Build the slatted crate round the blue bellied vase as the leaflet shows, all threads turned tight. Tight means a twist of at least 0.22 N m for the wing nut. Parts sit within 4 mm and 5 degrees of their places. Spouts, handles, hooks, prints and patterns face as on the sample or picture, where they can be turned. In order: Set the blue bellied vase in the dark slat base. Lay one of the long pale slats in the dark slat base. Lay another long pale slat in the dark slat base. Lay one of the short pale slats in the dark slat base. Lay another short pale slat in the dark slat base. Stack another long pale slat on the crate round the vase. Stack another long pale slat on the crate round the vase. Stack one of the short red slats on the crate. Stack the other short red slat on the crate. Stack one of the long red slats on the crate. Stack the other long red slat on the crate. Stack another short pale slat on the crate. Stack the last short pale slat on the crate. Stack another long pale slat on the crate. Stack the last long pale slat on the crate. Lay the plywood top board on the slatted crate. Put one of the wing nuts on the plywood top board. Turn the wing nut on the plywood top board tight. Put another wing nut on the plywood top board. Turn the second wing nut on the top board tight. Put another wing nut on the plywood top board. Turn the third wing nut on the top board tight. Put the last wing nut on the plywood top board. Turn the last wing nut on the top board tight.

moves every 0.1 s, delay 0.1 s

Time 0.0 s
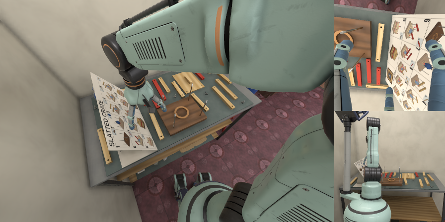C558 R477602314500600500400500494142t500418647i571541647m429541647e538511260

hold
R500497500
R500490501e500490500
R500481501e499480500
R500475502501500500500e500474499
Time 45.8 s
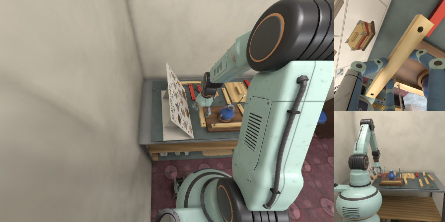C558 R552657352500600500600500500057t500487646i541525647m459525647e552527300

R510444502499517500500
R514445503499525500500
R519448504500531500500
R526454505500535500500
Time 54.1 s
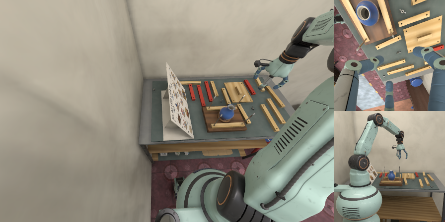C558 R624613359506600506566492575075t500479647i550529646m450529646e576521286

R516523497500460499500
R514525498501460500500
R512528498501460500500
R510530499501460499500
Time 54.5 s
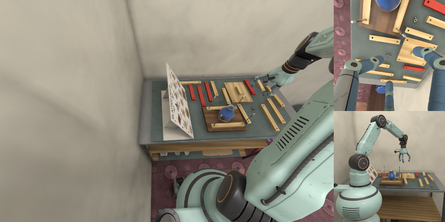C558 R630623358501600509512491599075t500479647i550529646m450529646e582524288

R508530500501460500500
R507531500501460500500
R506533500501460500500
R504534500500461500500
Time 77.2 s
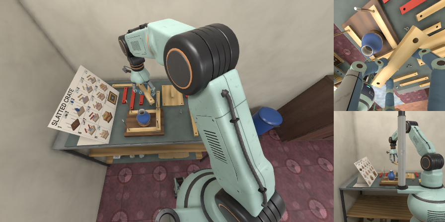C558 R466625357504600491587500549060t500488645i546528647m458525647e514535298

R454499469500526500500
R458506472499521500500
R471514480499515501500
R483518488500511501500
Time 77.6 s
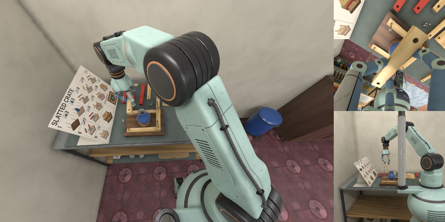C558 R447626345502599490599500515060t500488645i546528647m458525647e506536293

R493512495
hold
hold
hold
R495502497
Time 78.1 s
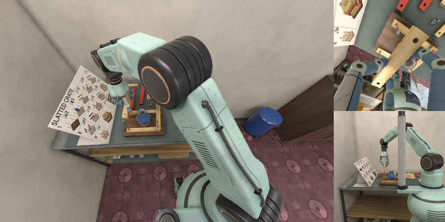C558 R444630342500600490600500508060t500488645i546528647m458525647e503538292

R490504494
R489504492500500499500
R490504493
R494504496
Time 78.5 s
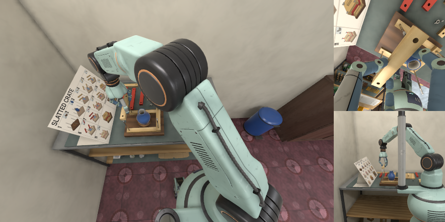C558 R441632340501600490600500508060t500488645i546528647m458525647e501539292

R498505499
R499507500
R500508500
R500508500
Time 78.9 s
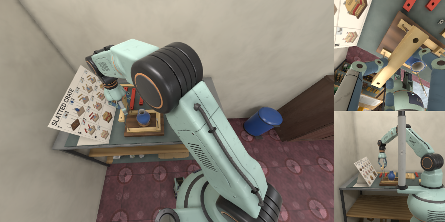C558 R439634339501600490600499508060t500488645i546528647m458525647e500541292

R500507500
R500504500
hold
hold
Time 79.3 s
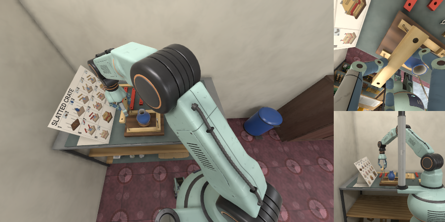C558 R439637339501600490600499508060t500488645i546528647m458525647e499541292

R500512500
R500524500
R500531500
R500532500
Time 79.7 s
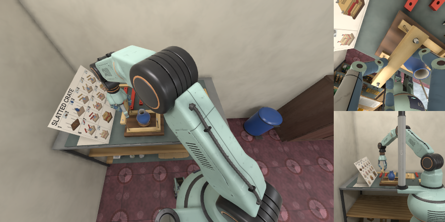C558 R439642339501600490600499508060t500488645i546528647m458525647e498543294

R500532500
R500533500501500500500
R500532500
R499528500
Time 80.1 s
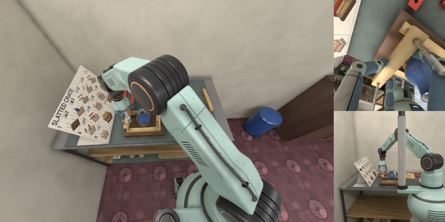C558 R439657339502600491600499508060t500488645i546528647m458525647e495550296

R500522500
R500516500
R500507500
R500502500
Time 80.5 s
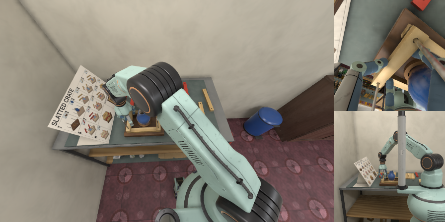C558 R439667339501600491600499508060t500488645i546528647m458525647e493555298

hold
hold
Rt500496499i505503500m493504500
Ri507504500
Ri507504499m493504500
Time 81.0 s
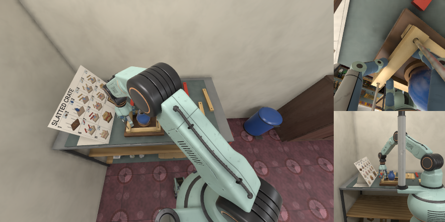C558 R439667339501600491600499508061t500488645i546528647m458526647e493555298

Rt500495500i504502499m494503499
Rt500495502i500499500m498501500
Rt500495502i498498501
Rm500499500
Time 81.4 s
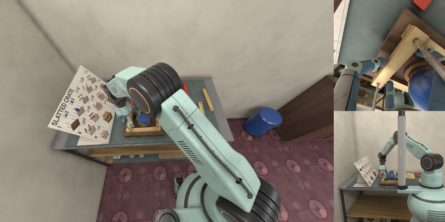C558 R439667339501600491600499508075t500482645i552531646m450530647e493555298

Ri499498500
hold
Ri499499499
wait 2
R500487500
R500473500
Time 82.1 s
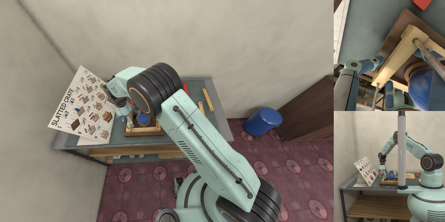C558 R439667339501600491600499508074t500479646i550529646m450529647e493555298

R500463499
R501460499
R501453500
R504449502
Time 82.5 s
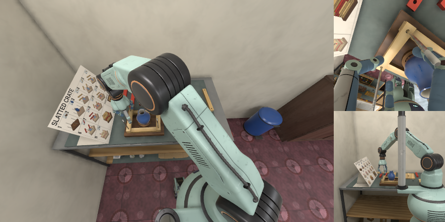C558 R439650339501600491600500508074t500479646i550529646m450529647e496547295

R519456508i501500500
R537464514500499500500
R548477519
R554487521
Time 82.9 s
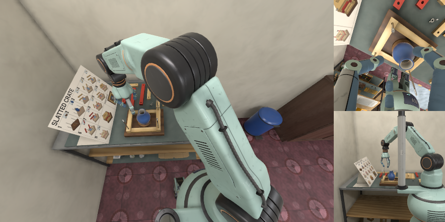C558 R450632343501600492600500509075t500479646i550529646m450529647e505537292

R556494522501500499500
R556498522
R555501521501499500500
R556503522501499500500
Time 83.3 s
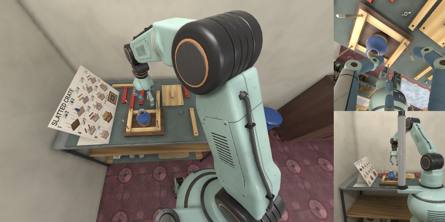C558 R475630353501600492600500509075t500479646i550529646m450529647e518530293

R555504522
R555506522502500499500
R555507522
R555509521501499499500
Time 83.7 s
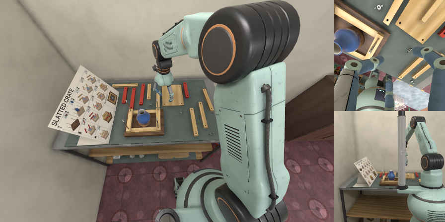C558 R499632363500600494600500510075t500479646i550529646m450529647e529527296

R555511521501499500500
R555512521502499500500
R555513522
R555515521
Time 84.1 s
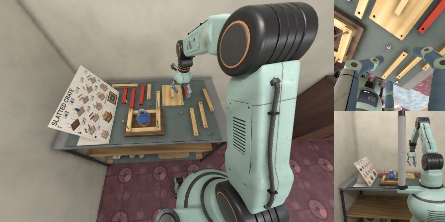C558 R524637372500600496599501511075t500479646i550529646m450529647e539529301

R553517521502500499500
R553519521
R552521520502499500500
R551524520
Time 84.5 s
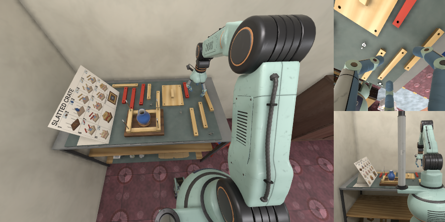C558 R547645382500600498599500511075t500479646i550529646m450529647e548534308

R549527519
R547531518501500499500
R541537517
R534540514502500500500
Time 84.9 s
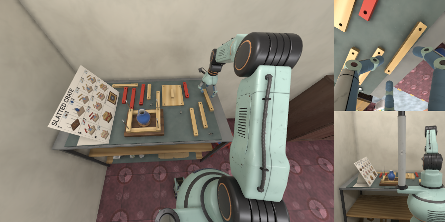C558 R568657390500600499599500512075t500479646i550529646m450529647e559545317

R522536508
R510530504
R503517502
hold
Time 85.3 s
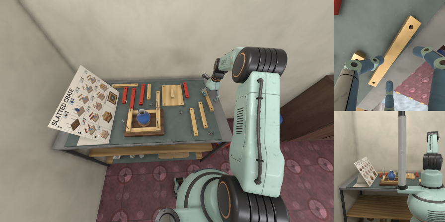C558 R577672393499600500599501512075t500479646i550529646m450529647e565557323

hold
hold
R499508499
R498515499
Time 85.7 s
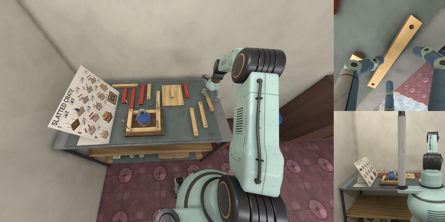C558 R577673393500600500599500512075t500479646i550529646m450529647e565558324

R498517500
R500515500
R500509500
hold
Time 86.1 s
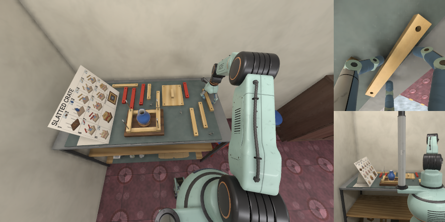C558 R576680393500600500599500512075t500479646i550529646m450529647e565562325

hold
hold
Rt500505500i493496500m507496500
Rt500508498
Rt500508498m507496500
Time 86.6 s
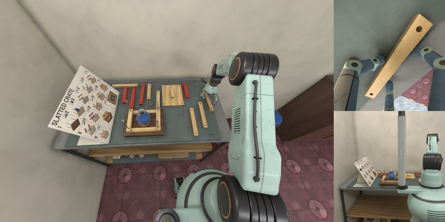C558 R576680393500600500599500512069t500481646i548527646m453528647e565563326

Rt500509497i495497501m507496500
Rt500508498i495497501m506496500
Rm507495499
Rt500505498i497497500m504495499
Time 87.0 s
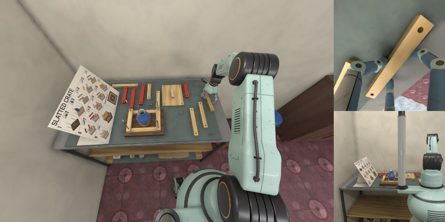C558 R576680393500600500599500512058t500488645i543526647m458526647e565563326

Ri499496500m502495500
Ri500496500m500496500
Rm499496500
hold
hold
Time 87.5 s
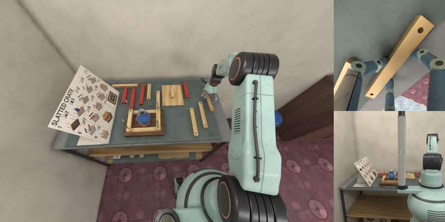C558 R576680393500600500599500512057t500487646i543526647m459525647e565562326

R500488500
R499475499
R494464496
R486458492
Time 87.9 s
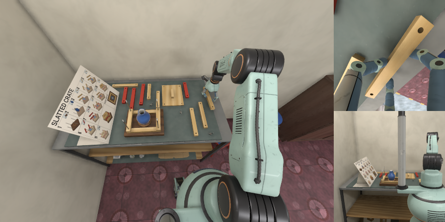C558 R576673393500600500599500512057t500487646i543526647m459525647e565559324

R475455486
R465458480
R458463477
R455468475499498500500
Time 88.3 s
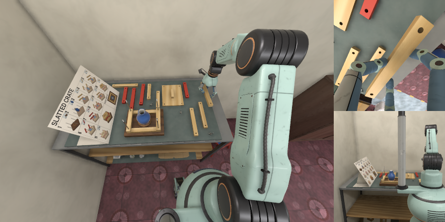C558 R563654386500600501599500512057t500487646i543526647m459525647e559543315

R452471473499492500500
R451475473499487500500
R449478472499482500500
R449480471499479500500
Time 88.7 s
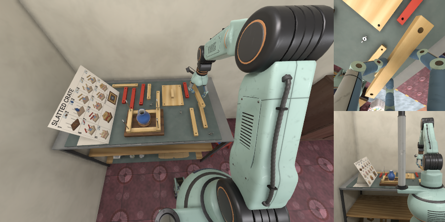C558 R542642374500600501597499526057t500487646i543526647m459525647e549530304

R449482471500476500500
R448483471500474500500
R448485472499472500500
R447486471499471500500
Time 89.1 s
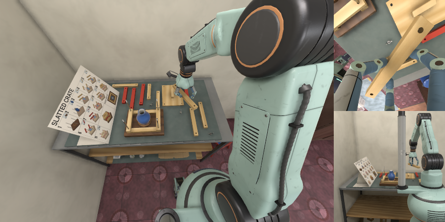C558 R519634361501600501580498560057t500487646i543526647m459525647e540522293

R447488471499471501500
R446489471499471501500
R446491470500471500500
R446493470500472500500
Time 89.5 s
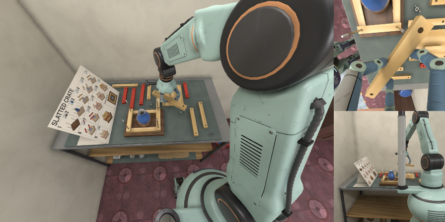C558 R496628348501600501547499588057t500487646i543526647m459525647e533519284

R447495471499475501500
R447497471499477501500
R448501472500479501500
R453505474500482501500
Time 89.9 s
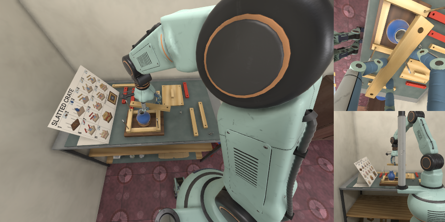C558 R473627335501600501510499599057t500487646i543526647m459525647e524518279

R465510481500488501500
R478514488499493500500
R490509495499496500500
R497503499500499501500
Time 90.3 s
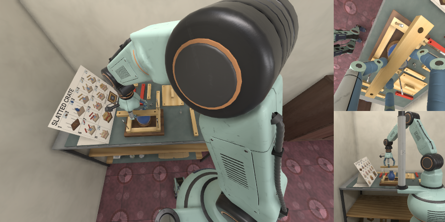C558 R459631327501600501493499600057t500487646i543526647m459525647e516522279

hold
hold
R503501495
R506503491
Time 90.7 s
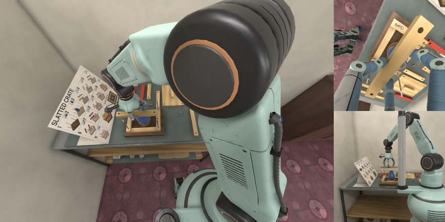C558 R459631327500600501493499600057t500487646i543526647m459525647e515522279

R507503489
R506503489
R504504493
R501505498
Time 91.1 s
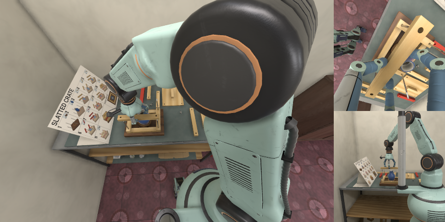C558 R461633322500600501493499600057t500487646i543526647m459525647e517520277

R500507500
R500508500
R500508500
R500507500
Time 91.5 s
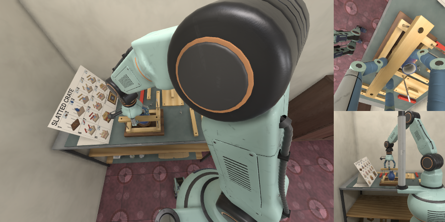C558 R462636322500600501493499600057t500488645i543526647m459525647e516520277

R500504500501500500500
hold
hold
R500510500
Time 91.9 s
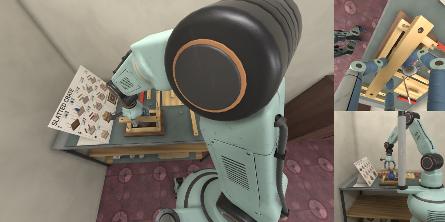C558 R462637322500600502493498600057t500488645i543526647m459525647e516521278

R500521500
R500527500
R500529500
R500529500499500500500
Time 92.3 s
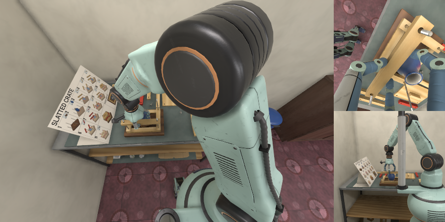C558 R462647322500600502493498600057t500488645i543526647m459525647e513524280

R500528500
R500527500
R500524500
R500518500
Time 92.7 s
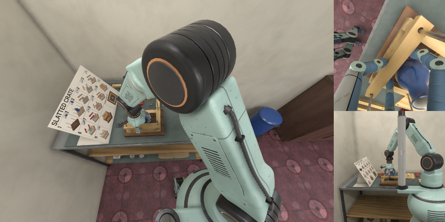C558 R462659322500600501493499600057t500488645i543526647m459525647e507530285

R500512500
R500506500
R500502500
hold
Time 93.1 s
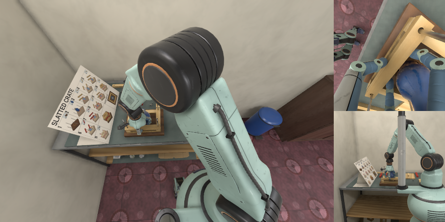C558 R462663322500600501493499600057t500488645i543526647m459525647e505533288

hold
Rt500496500i507504500m493504500
Rt500496499
Ri507504500m493504500
Rt500495500i506503500m493504500
Rt500496501i502501499m496501499
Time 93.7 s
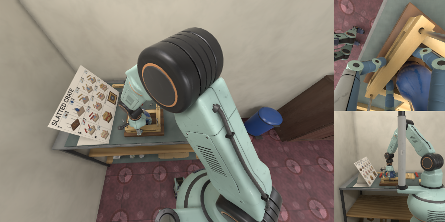C558 R462664322500600501493499600069t500484645i548529647m453528647e505533288

Rt500496502i501499500m498500500
hold
Ri499499500
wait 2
R500487500
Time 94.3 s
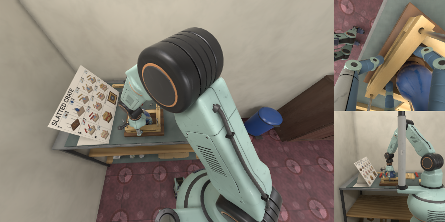C558 R462664322500600501493499600075t500479646i550529647m449529647e505533288

R500473500
R501464499
R501459499
R502452501500498500500
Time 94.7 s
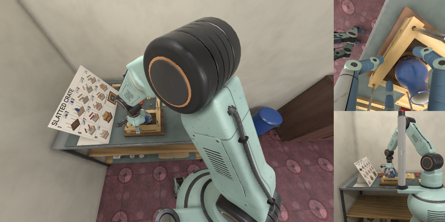C558 R462654322500600501493499600075t500479646i550529647m449529647e509528284

R506449503500495500500
R522457507500491500500
R538468512500486500500
R550485516499483499500
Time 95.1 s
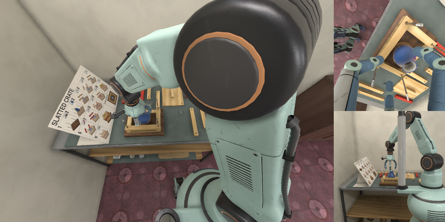C558 R466633324499600502485498599075t500479646i550529647m449529647e520519277

R554500518499481499500
R555510518500478499500
R554515517500477499500
R553518517500476499500
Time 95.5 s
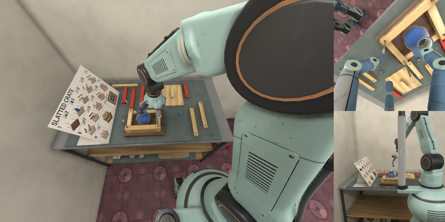C558 R489631331498600501458499591075t500479646i550529647m449529647e531515276

R552520517501475499500
R552522517501474499500
R551524516500474499500
R551526516500474498500
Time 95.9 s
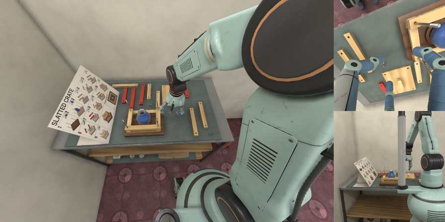C558 R512640338498600500427499569075t500479646i550529647m449529647e538516281

R550527517501475498500
R549527517501476499500
R549528516501477499500
R549530516501478499500
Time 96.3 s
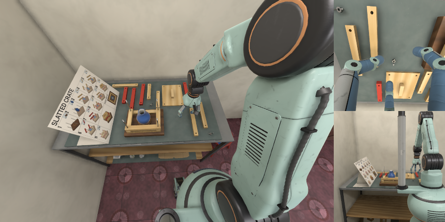C558 R534651345499600500407499537075t500479646i550529647m449529647e544521291

R547530515500480499500
R544530514500483499500
R540529513501486499500
R531526510501489499500
